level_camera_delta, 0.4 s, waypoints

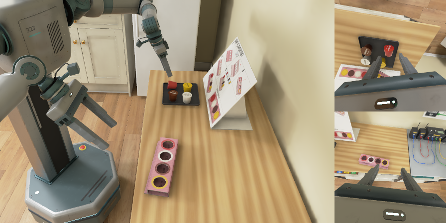R -161 540 544, 64 77 -6, -9 0 -100, 80. L 17 729 1204, 33 94 -1, -25 10 96, 64. Base. Camera 834, 1 64 77, 100 -2 0

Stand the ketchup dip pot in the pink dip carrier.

R500500500 L501523492513523489500 B500500500
